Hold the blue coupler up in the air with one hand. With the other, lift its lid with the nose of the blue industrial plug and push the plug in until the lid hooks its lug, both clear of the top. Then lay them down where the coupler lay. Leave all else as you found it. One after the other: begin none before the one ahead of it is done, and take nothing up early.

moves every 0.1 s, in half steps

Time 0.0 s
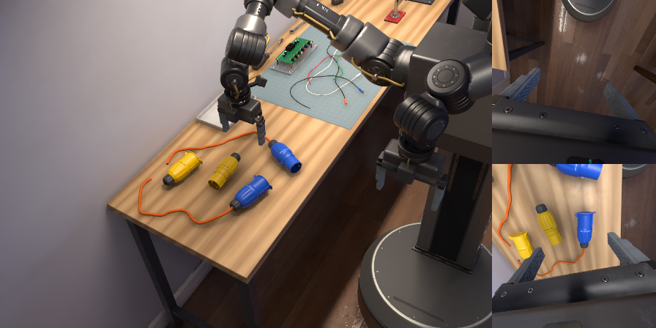C545 R471743514500600500583500445110e494659570 L562717428500600500583500445110e631630441

R500500500500500500474
R502510496499502502500e500500500
R504526488496504503500e496506498
R507550481493508505500
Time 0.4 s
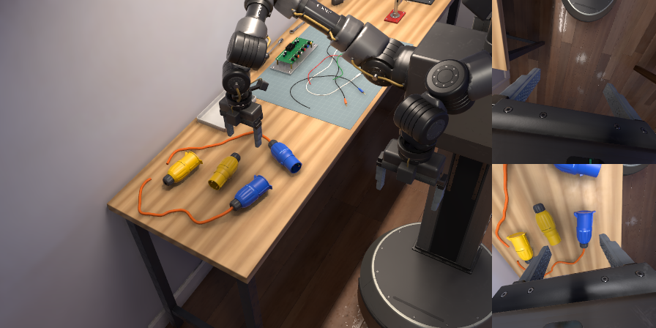C545 R471747513499600499582500443084e494659569 L562717428500600500583500445110e631630441

R509572473491512509500
R510588471488514510500
R509592473488514510500
R507590477488514510500
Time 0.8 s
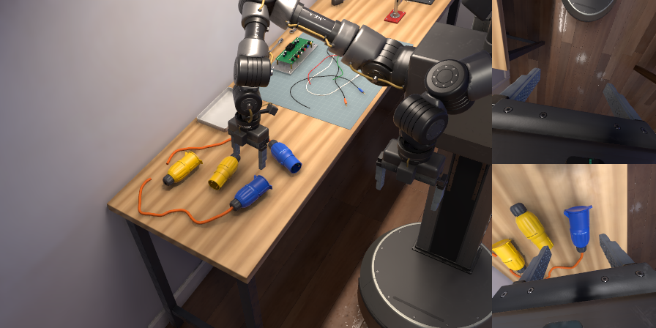C545 R473764508492599492577501436084e489669569 L562717428500600500583500445110e631630441

R506590479486514511500
R506580483487512509500
R503564490490508506500
R500538496495504504500
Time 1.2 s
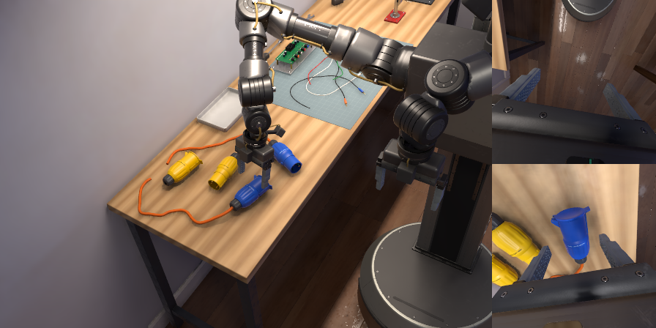C545 R474779505486598486572500430084e484679568 L562717428500600500583500445110e631630441

R501516498
hold
hold
hold
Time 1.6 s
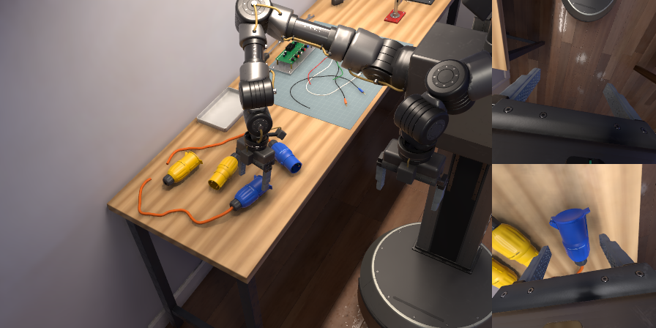C545 R474780505485598485571500430084e484680567 L562717428500600500583500445110e631630441

R500520500
R501540498500502500500
R504556497
R504558497
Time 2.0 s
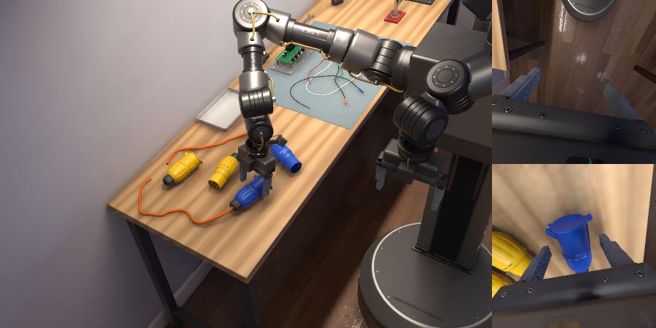C545 R474788504485598486571500429084e482683564 L562717428500600500583500445110e631630441

R503546499
R500528500
R500512500
hold
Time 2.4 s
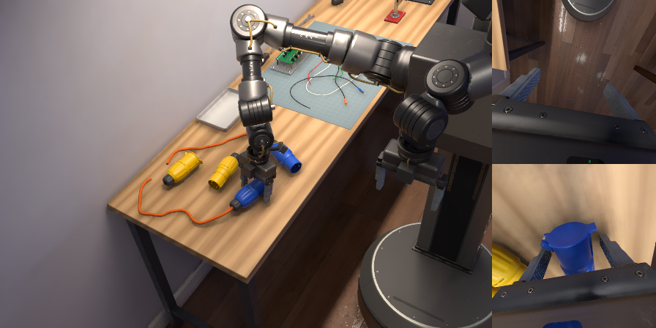C545 R474794504485598485571500429084e480686562 L562717428500600500583500445110e631630441

hold
R500498500500500500460
R500500500500500500460
R500500500500500500460
hold
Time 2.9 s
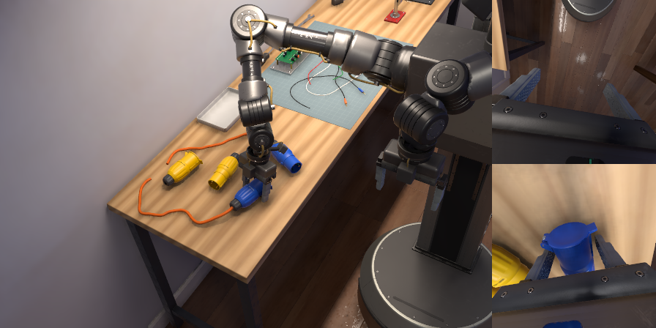C545 R474794504485598485571500429063e480686562 L562717428500600500583500445110e631630441

R503498499500500500460
R503498499500500500460
R500500500500500500490
R500500500500500500490
R500500500500500500490
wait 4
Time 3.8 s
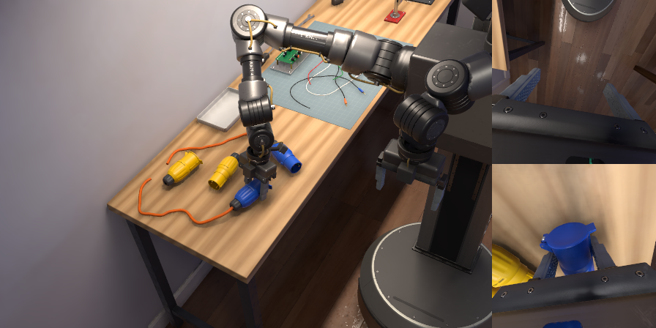C545 R474794504485598485571500429052e480686562 L562717428500600500583500445110e631630441

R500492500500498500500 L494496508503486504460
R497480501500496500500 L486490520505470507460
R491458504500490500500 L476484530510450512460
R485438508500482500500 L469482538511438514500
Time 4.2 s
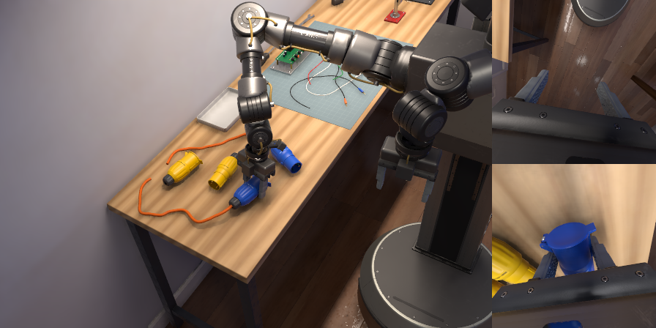C545 R473790505486598485573500432052e481685564 L559715431496600503592505461077e632630438

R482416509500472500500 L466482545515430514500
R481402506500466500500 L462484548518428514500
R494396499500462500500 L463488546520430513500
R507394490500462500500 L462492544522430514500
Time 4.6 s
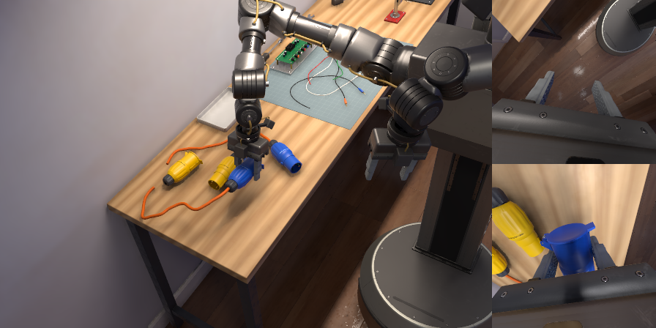C545 R471772506490598482586499449052e486680574 L552712441483598509598516511066e632633432

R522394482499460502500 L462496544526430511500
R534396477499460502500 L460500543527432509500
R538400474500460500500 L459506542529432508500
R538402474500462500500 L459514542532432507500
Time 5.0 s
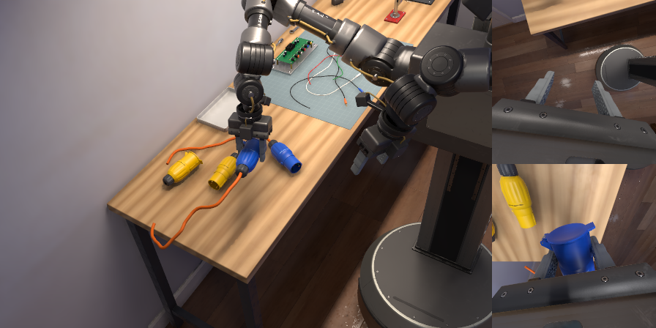C545 R476752502495598480597499475052e491668575 L543712449470594515580516558066e629638426

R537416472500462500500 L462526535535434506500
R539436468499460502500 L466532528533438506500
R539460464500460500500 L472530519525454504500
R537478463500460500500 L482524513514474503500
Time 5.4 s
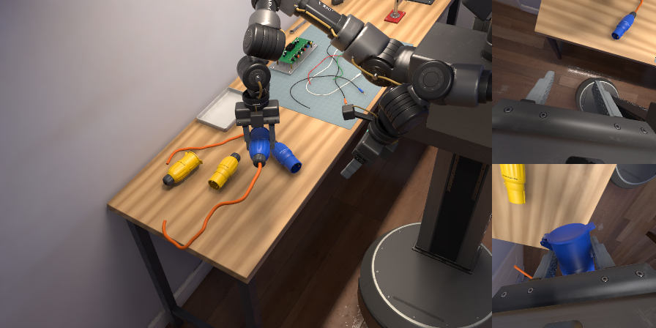C545 R484739496501598480600500502052e496658571 L536717455460589520549502587066e624646419

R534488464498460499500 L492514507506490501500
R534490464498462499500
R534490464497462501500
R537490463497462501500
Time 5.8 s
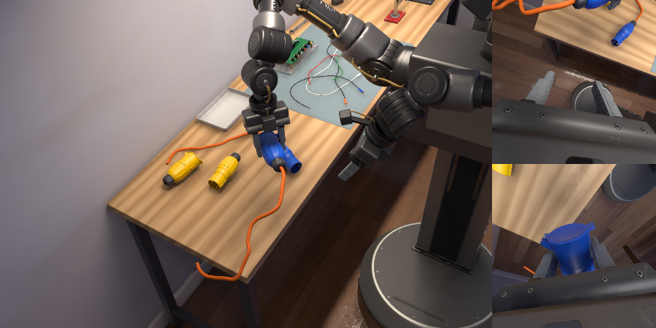C545 R491737489506598481596499529052e496653563 L535719456458588521545500589066e623648418

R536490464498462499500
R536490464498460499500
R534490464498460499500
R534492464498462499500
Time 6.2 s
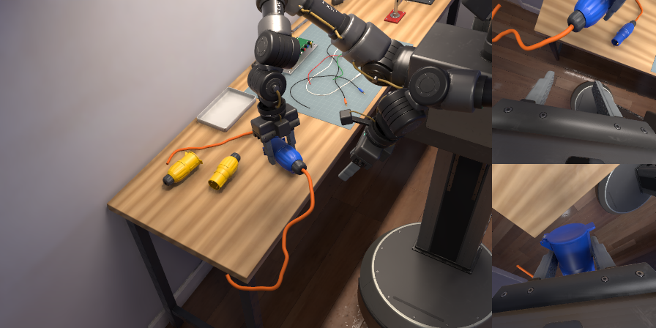C545 R498735482512598483584499554052e497649555 L535719456458588521545500589066e623648418

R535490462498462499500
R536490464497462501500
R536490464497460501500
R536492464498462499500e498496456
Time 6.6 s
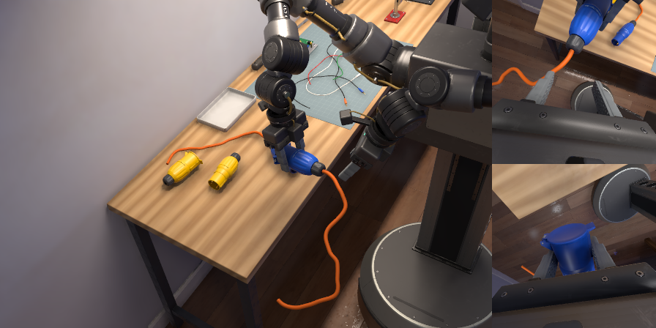C545 R505734475515598487567500574052e499645546 L535719456458588521545500589066e623648418

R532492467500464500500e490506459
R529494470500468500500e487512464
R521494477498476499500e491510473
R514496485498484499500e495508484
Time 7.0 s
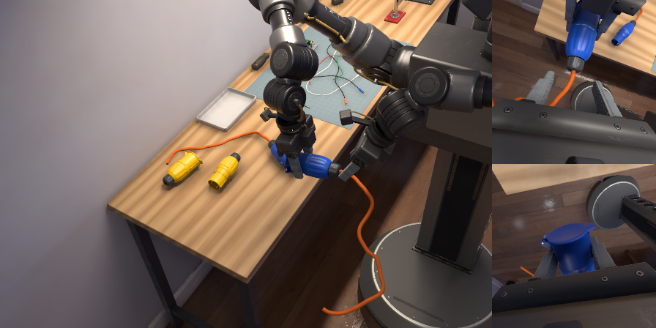C545 R511733469518598491550499587052e498646538 L535719456458588521545500589066e623648418

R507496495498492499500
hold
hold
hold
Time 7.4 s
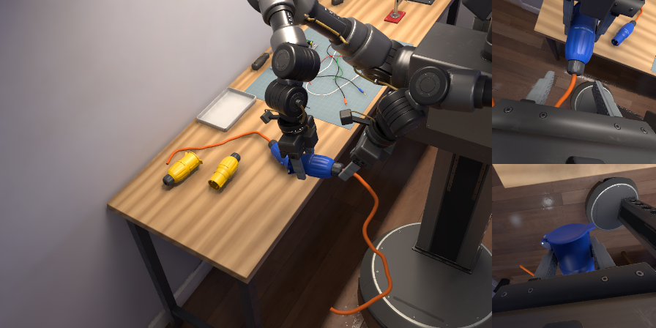C545 R512732468518598491545500589052e497646537 L535719456458588521545500589066e623648418

hold
hold
hold
hold
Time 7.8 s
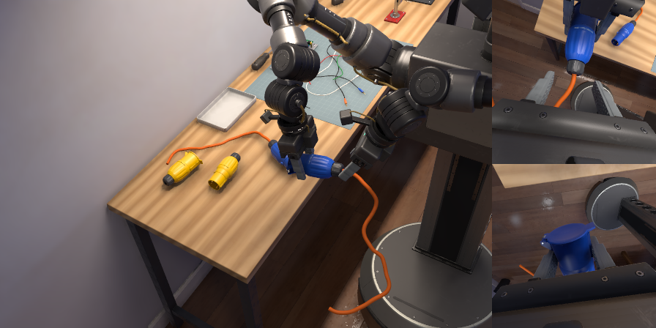C545 R512732468518598491545499589052e497646537 L535719456458588521545500589066e623648418

hold
hold
hold
hold
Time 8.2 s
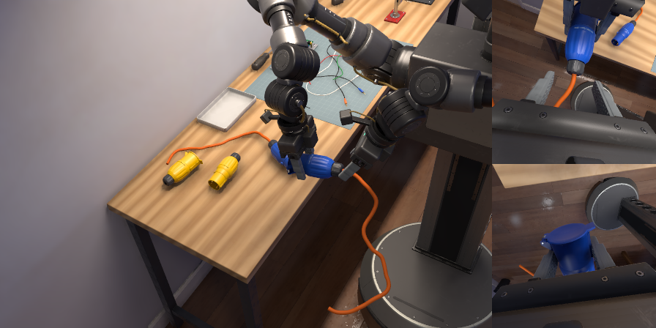C545 R512732468518598491545499589052e497646537 L535719456458588521545500589066e623648418

hold
R500498500502500505500e498500490 L489520504
R498498499504500513500e498500481 L479542510
R497500501506500519500e501500476 L469560516
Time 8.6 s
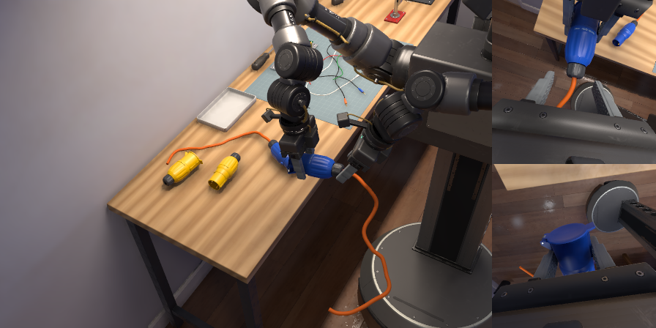C545 R512732468514599493545500589052e497646535 L533723457458588521545500589066e620650418

R497500501507500517500e501502476 L468562515502500501500
R499498502504500511500 L475550514
L485532508
L495512504
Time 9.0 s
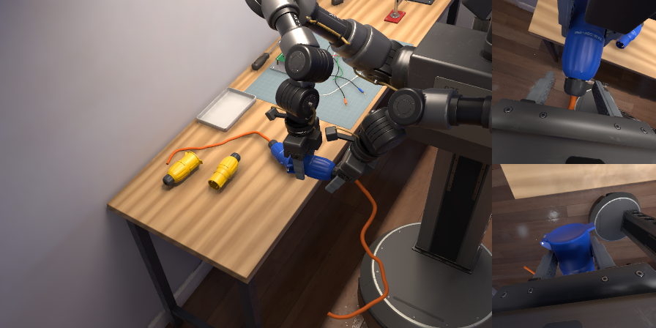C545 R511732468506600496545501589052e498646532 L528733459458588522545499589066e614657419

hold
R501498498
L500500500500500500460
L500500500500500500460
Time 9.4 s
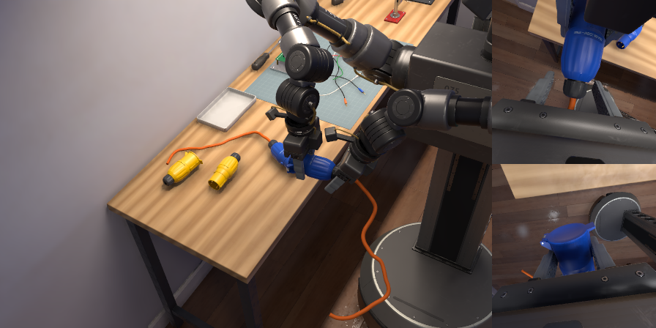C545 R511732468506600496545501589052e498646532 L527733459458588522545500589066e614657419

L500500500500500500460
L502500501500500500460
R502498501 L502500501500500500460
L502500501500500500465
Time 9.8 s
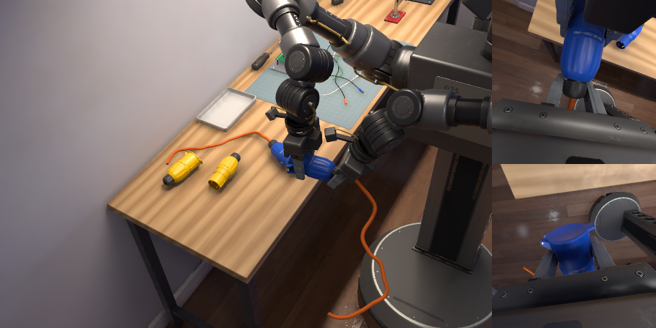C545 R511732468506600496545501589052e498646532 L527734460458588522545500589033e613657419

hold
hold
hold
R500500500500500500540
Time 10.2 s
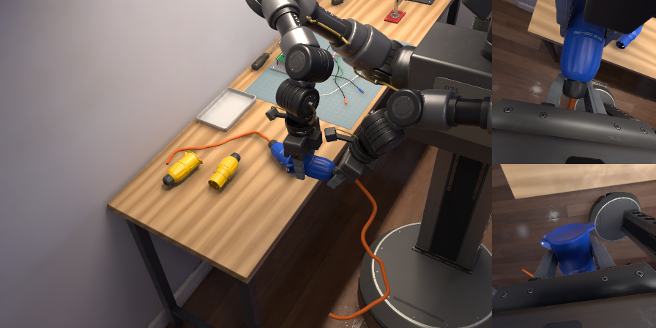C545 R511732468506600496546501589052e498646532 L527734460458588522545500589032e613657419

R500500500500500500540
R502500501500500500540
R502498501500500500540
R502498501499500502527 L500496500
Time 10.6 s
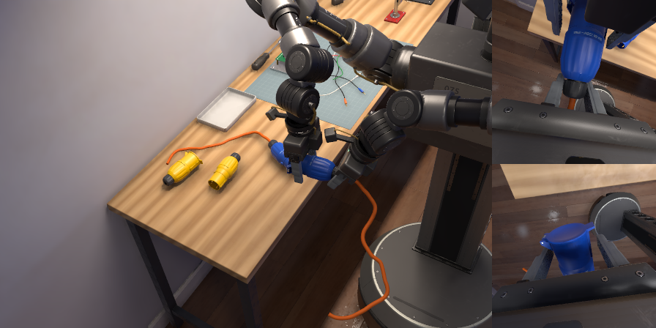C545 R511732468506600496545501589083e498646532 L528734459458588522545499589032e613657419

hold
R500500500
R491500504503500504500e497504496
R476500512508500511500e494508490
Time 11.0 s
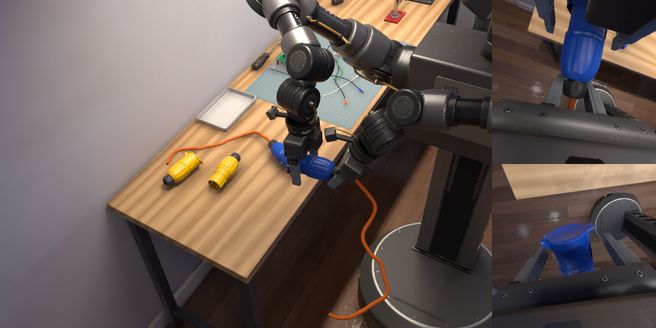C545 R511732468504600496545502589096e498646532 L527734459458588522545499589032e613657419

R460498522511500522500e505498482
R444498530516500531500e516484477
R437498535519500534500e528472472
R436496537520500535500e533468470
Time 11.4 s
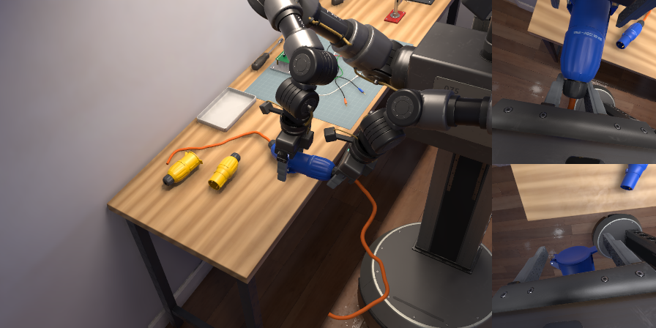C545 R500732474487599505545501589096e500644528 L527734459458588522545499589032e613657419

R454504542512502524500
R478516547504508511470
R491532567496514500500
R494542587494516495500
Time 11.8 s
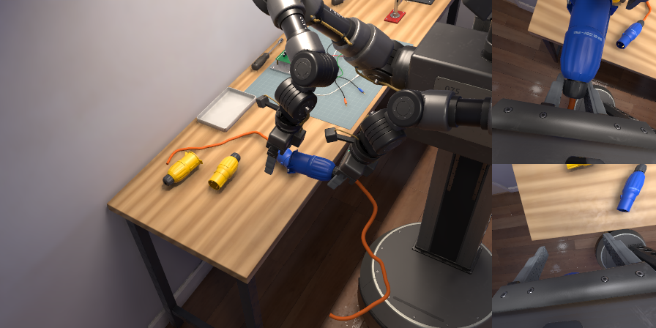C545 R494735483477597510549502587091e500644532 L528734459458588522545499589032e613657419

R497550599492518494500e470534599
R498552600492520494500e482530601
R498550597493522492500e491530601
R498552597493522492500e497534604
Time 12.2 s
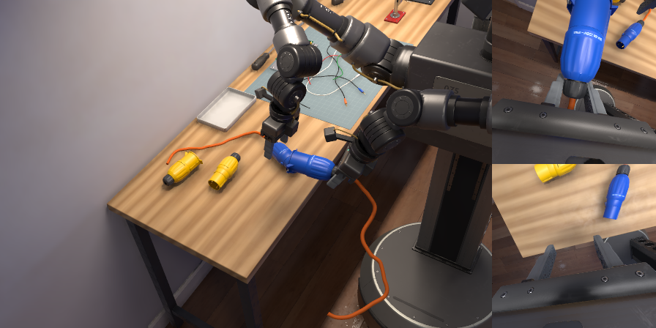C545 R493746503483598508561504579066e495651552 L527734460458588522545499589032e613657419

R497554595493520492500e496548606
R496556597493520492500e502554606
R496558597495520493500e507558605
R497558595495520493500e518552601
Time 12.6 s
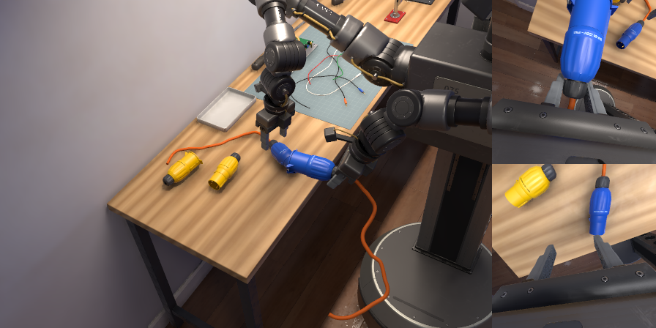C545 R492755520489599504571504571066e495661574 L527734459458588522545499589032e613657419

R499560594495520493500e524556598
R499562591495522493500e533550591
R498566589497520492500e534532571
R497570586497520492500
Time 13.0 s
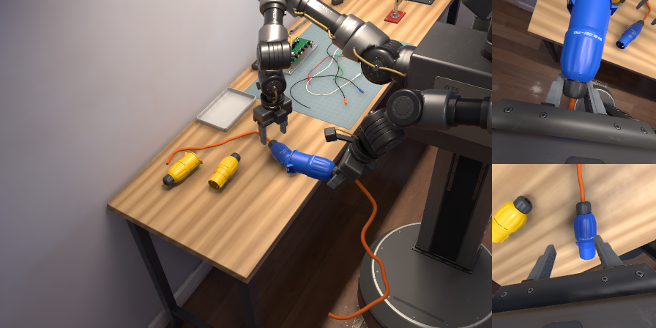C545 R491770540496600501581502558066e500671592 L527734460458588522545499589032e613657419

R496562570498516495500
R499552551499510497500
R501530530501504498500
hold
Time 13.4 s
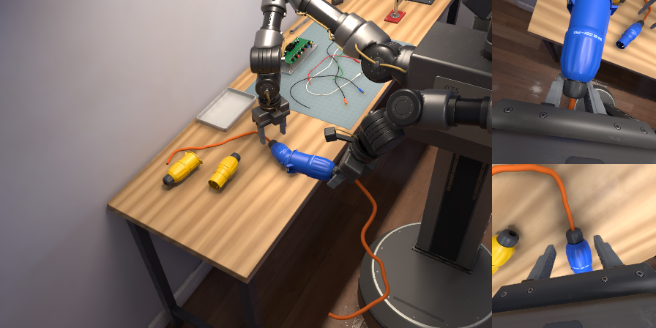C545 R490781551500600500585500552066e503673597 L527734460458588522545499589032e613657419

hold
hold
hold
R500500500
hold
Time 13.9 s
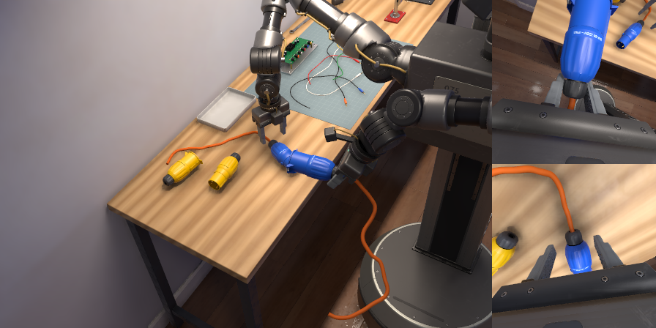C545 R490781551500600500585500552066e503673597 L527734460458588522545499589032e613657419

R500516500
R500534500
R500554500
R499560497
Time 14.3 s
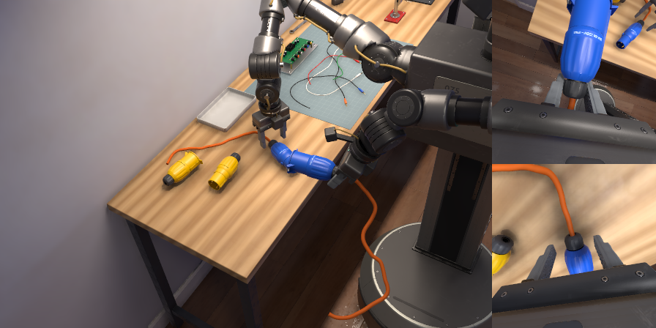C545 R490785551500600500585500552066e501677597 L528734459458588522545499589032e613657419

R501550498
R500534500
R500514500
hold
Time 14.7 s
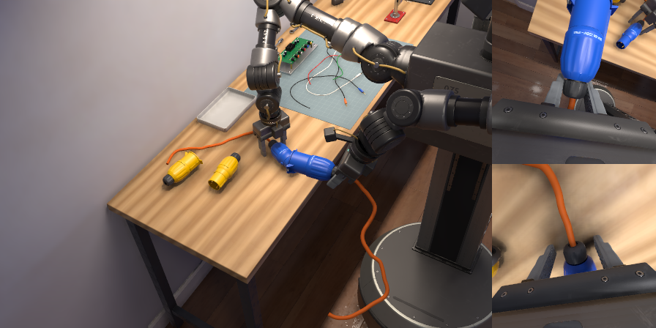C545 R490794551500600500585500552066e497683595 L527734459458588522545499589032e613657419

hold
R500500500500500500460
R500500500500500500460
R502500501500500500460
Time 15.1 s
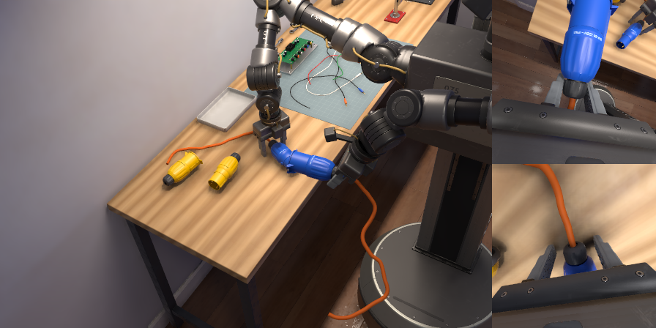C545 R490795551500600500585500552058e497683595 L527734459458588522545499589032e613657419

R502498501
R500498500500500500460
R501498498500500500464
hold
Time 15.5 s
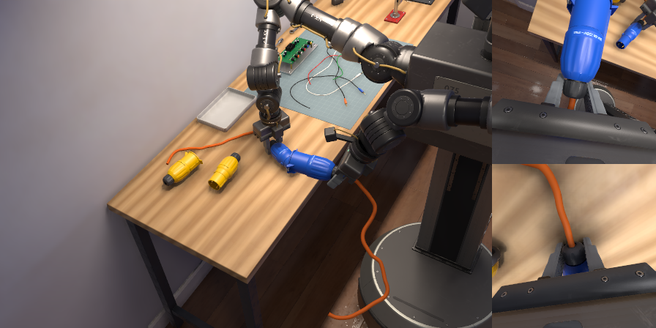C545 R490795551500600500585500552032e497683595 L527734460458588522545499589032e613657419

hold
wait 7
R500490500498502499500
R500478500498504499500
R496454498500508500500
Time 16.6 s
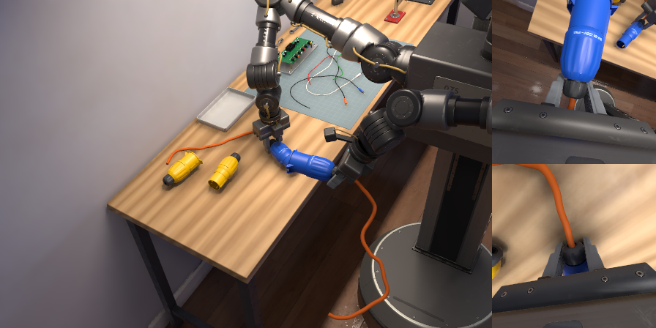C545 R490793551500600500586500551032e498682596 L527734460458588522545499589032e613657419

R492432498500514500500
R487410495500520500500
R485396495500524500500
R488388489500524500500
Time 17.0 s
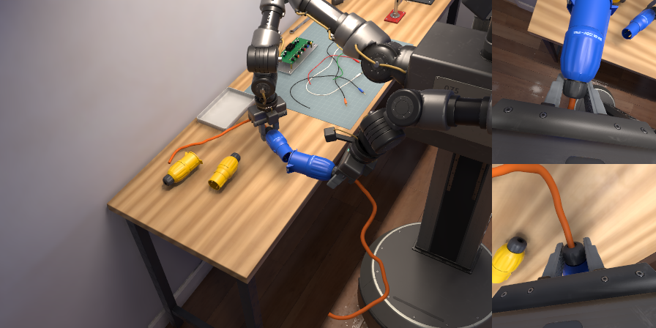C545 R487776550500600500592500540032e504671597 L527734460458588522545499589032e613657419

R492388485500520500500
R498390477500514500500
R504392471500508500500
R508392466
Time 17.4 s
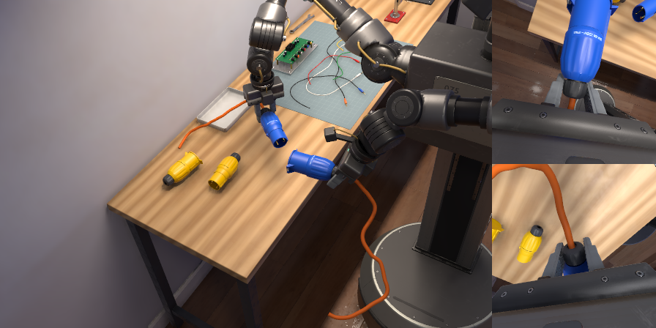C545 R486757547500600500595500530032e512658596 L527734460458588522545499589032e613657419

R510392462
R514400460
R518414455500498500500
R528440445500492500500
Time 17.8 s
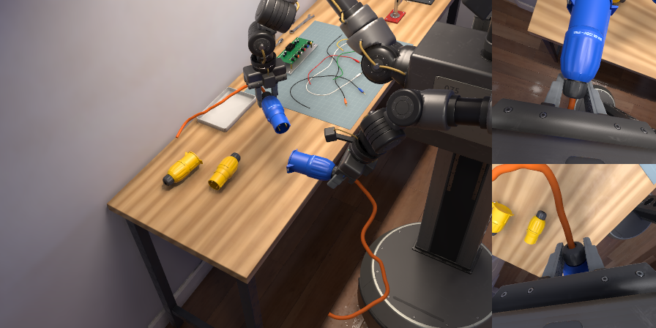C545 R489736539499600500596500529032e519646591 L527734460458588522545499589032e613657419

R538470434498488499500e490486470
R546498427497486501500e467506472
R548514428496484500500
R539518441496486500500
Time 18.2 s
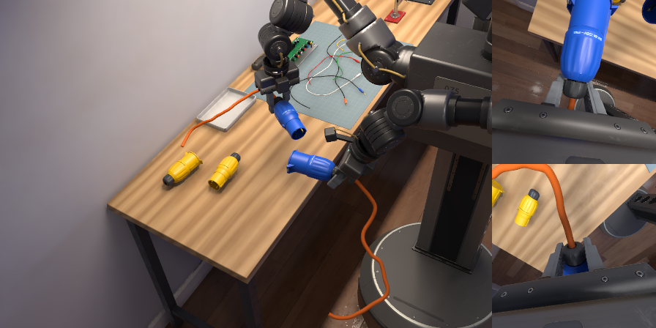C545 R498732525499600500592501538032e515644584 L527734459458588522545499589032e613657419

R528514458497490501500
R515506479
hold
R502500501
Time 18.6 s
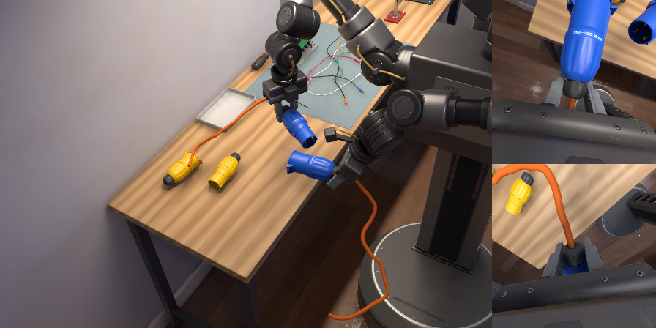C545 R502733519499600499590502543032e513643580 L527734459458588522545499589032e613657419

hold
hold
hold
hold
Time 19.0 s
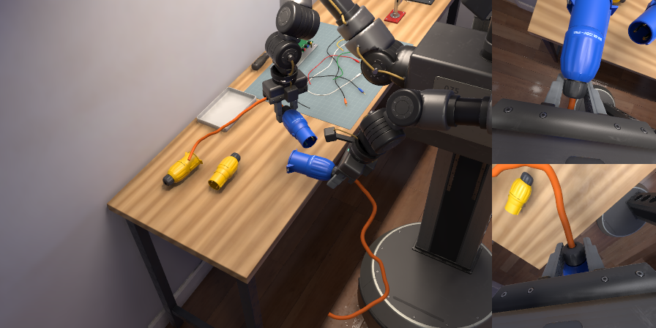C545 R502734519499600498591502542032e513643580 L527734459458588522545499589032e613657419

hold
hold
hold
hold
